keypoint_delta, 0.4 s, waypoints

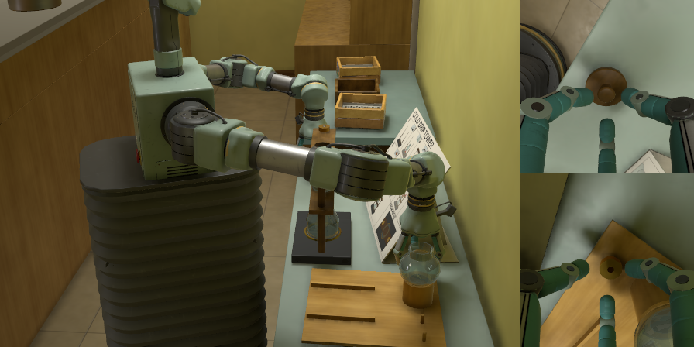R 339 877 1362, 0 100 -1, -8 -1 -100, 43, tips 0 -29 146, 25 15 146, -26 15 146. L 140 870 1947, 0 100 0, 52 0 86, 34, tips 0 25 146, 21 -13 146, -22 -13 147. Base. Camera 933, -2 42 91, 100 4 0

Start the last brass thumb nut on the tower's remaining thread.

R499533501498500506502501496t500500500i500500500m499500500 L500500500502500504497500497i500500500m500500500 B500500500
